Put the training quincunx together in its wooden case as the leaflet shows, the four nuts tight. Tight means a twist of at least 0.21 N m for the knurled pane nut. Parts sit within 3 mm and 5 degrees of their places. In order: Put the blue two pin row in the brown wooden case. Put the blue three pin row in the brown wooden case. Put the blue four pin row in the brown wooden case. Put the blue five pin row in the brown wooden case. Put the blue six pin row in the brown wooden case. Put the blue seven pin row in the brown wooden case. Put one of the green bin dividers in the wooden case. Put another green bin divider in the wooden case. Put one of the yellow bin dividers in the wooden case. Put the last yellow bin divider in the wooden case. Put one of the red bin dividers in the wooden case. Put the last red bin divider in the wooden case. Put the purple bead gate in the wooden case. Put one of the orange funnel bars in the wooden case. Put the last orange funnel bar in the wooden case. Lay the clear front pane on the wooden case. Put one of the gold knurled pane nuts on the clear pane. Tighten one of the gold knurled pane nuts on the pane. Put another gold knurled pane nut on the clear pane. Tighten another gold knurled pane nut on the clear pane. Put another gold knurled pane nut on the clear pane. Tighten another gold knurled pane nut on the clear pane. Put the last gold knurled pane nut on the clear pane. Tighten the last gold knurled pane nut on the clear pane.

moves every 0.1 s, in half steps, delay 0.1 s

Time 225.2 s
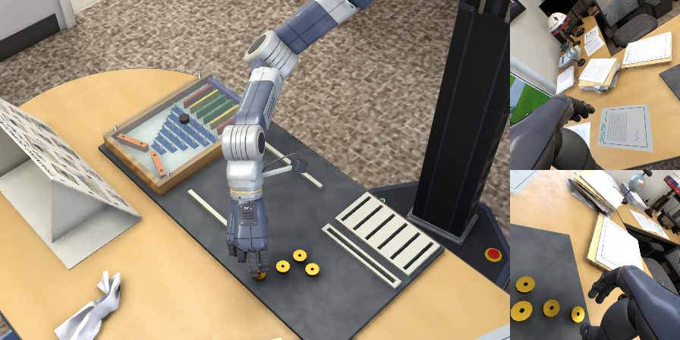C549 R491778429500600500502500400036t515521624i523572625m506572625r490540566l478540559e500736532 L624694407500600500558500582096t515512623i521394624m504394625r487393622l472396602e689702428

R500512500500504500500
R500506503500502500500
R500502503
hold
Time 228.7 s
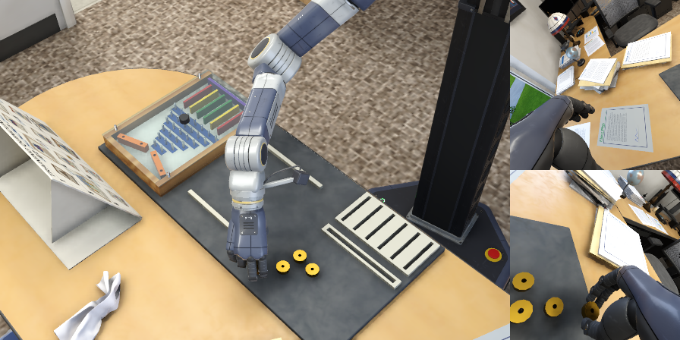C549 R490784429500600500499500400020t516528624i524563625m506563625r490541557l478541552e502739532 L624694407500600500558500582096t515512623i521394624m504394625r487393622l472396602e689703428

R482446525r500502499
R468458542500498500500
R452472560500494500500
R439484578500492500500e490494551
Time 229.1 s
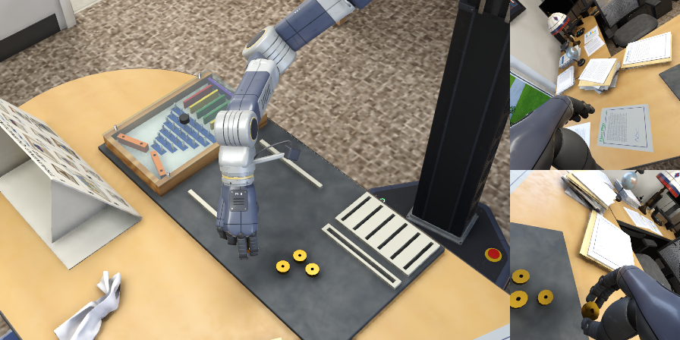C549 R485771436499600500500500400020t516528624i524563625m506563625r490543555l478542551e499736535 L624694407500600500558500582096t515512623i521394624m504394625r487393622l472396602e689702428

R428494590501492499500e493496556
R424498594501492499500e496496554
R424500594500492500500e497494549
R424498594500490500500e496490542
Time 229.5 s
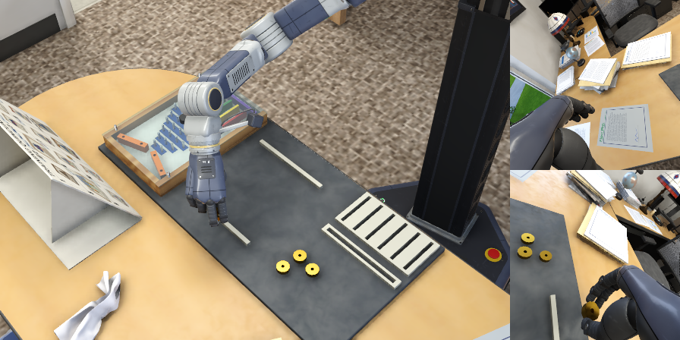C549 R469770456500600500506500400020t516528624i524563625m506563625r490543555l478542551e498736548 L624694407500600500558500582096t515512623i521394624m504394625r487393622l472396602e689703428

R426498596501490499500e492486535
R426498596500490500500e489480529
R431500587500490500500e488478522
R442502575500490500500e487478512
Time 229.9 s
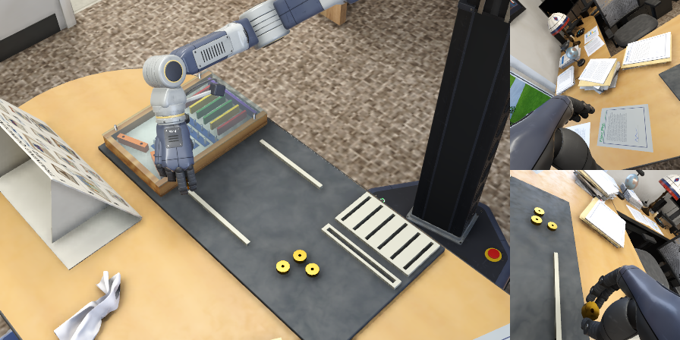C549 R452770477500600500514500401020t516528624i524563625m506563625r490543555l478542551e497733557 L624694407500600500558500582096t515512623i521394624m504394625r487393622l472396602e689702428

R453506561500490500500e487480507
R465506544501492501500t499511497m500492497
R477508531501494501500
R487510518
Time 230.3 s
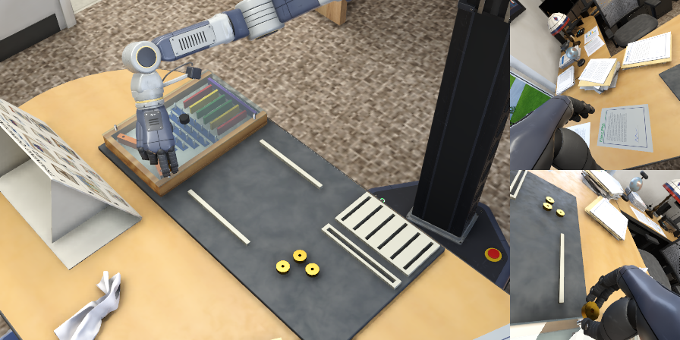C549 R442772488500600500520500402020t515528624i524563625m507563625r490543555l478542551e494729559 L624694407500600500558500582096t515512623i521394624m504394625r487393622l472396602e689703428

R494510508500498500500
hold
R501500501
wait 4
R503498500
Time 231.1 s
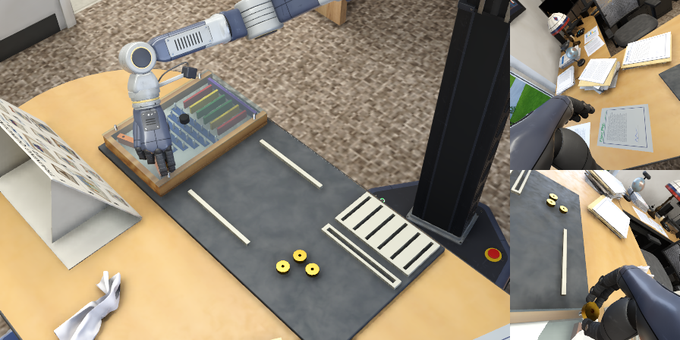C549 R440774490500600500522500402020t515527624i524562625m507563625r490543555l478542551e494728558 L624694407500600500558500582096t515512623i521394624m504394625r487393622l472396602e689702428

hold
hold
hold
R503502500t501512497i499497499
R503506500
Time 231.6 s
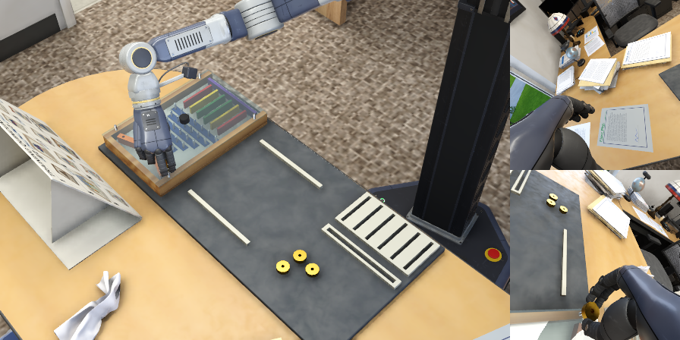C549 R441774490500600500522500402020t515527624i524562625m507563625r490543555l478542551e494729558 L624694407500600500558500582096t515512623i521394624m504394625r487393622l472396602e689702428

R501508499
R501508499
R501510499
R503510500
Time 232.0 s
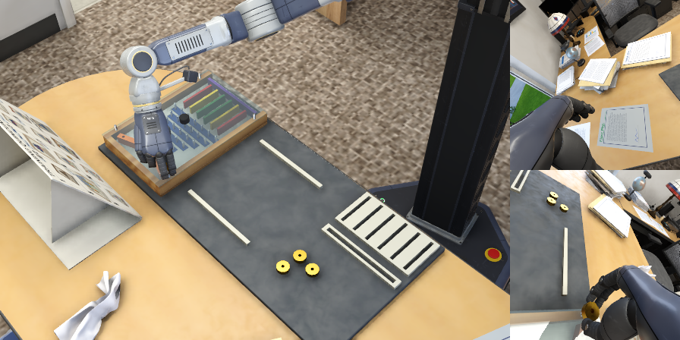C549 R441776489500600500522500402020t515527624i523563625m507563625r490543555l478542551e494729558 L624694407500600500558500582096t515512623i521394624m504394625r487393622l472396602e689702428

R501508501
R501508501
R501508501
R501508501
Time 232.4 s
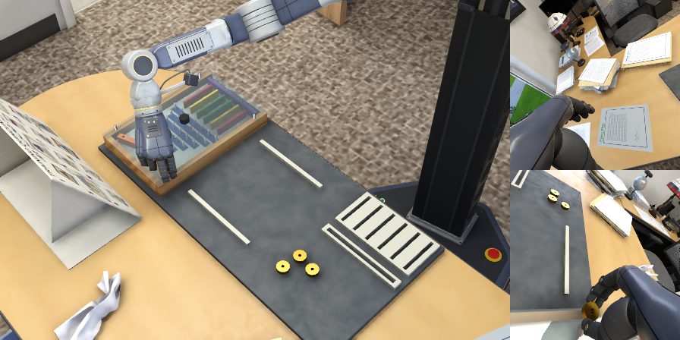C549 R441778489500600500522500402020t515527624i523563625m507563625r490543555l478542551e495730557 L624694407500600500558500582096t515512623i521394624m504394625r487393622l472396602e689702428

hold
Rt501513497i499496499
Rt501515496m499491496
Rt501516495i499495498m499490495
Rt501517495i499494498
R501500501500516500500
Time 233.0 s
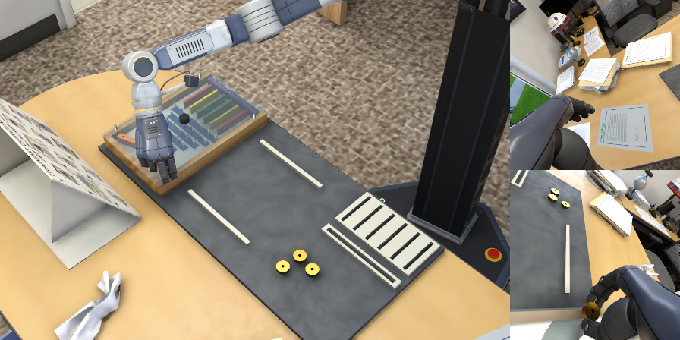C549 R441779489500600500522500402020t515527624i523562625m506562625r490543555l478542551e495730557 L624694407500600500558500582096t515512623i521394624m504394625r487393622l472396602e689703428

R501500501500536500500t501515496i500496499m500491497
R501500501500562500500t501517495i500495498m500490496
R500502503501586499500e550544538
R501502501500598500500i499495499
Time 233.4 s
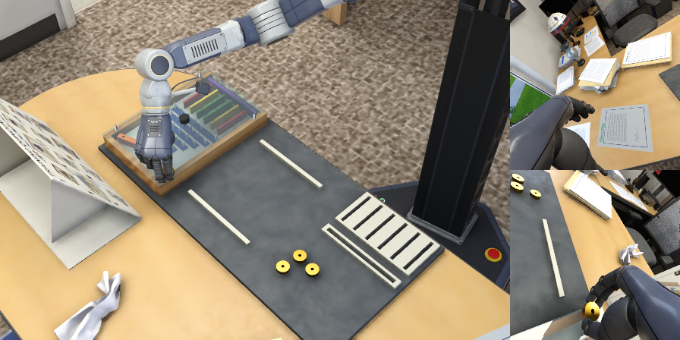C549 R441779489500600500486500401019t515528624i524562625m507562625r490543555l478542551e500735561 L624694407500600500558500582096t515512623i521394624m504394625r487393622l472396602e689702428

R501500501500600500500
R501500501500598500500
R501502501500598500500
R501502501500600500500
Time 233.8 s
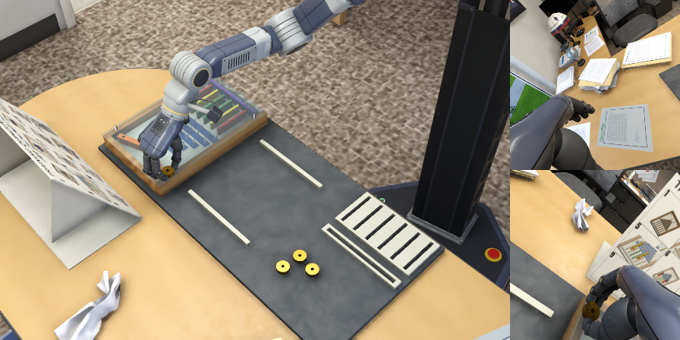C549 R441779490501600500428500430019t515528624i524562625m507563625r490543555l478542551e510745564 L624694407500600500558500582096t515512623i521394624m504394625r487393622l472396602e689702428

R501502501501604501500e497510448
R501502501503610500500
R501502501501612499500t503516495
R501500501500614500500e461472413
